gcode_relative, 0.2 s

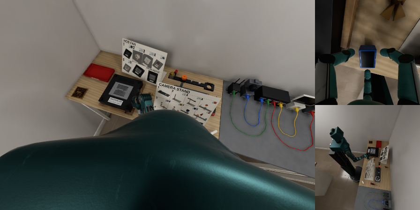R 387 198 896, -1 0 -100, -32 -95 0, 72, tips 0 -44 152, 38 22 152, -38 22 152. Base. Camera 89 10 1691, 40 7 -91, 17 -99 0

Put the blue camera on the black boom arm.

G91 G1 X0.7 Y0.3 Z-5.6 A0.0 B0.0 C0.0 S71.7
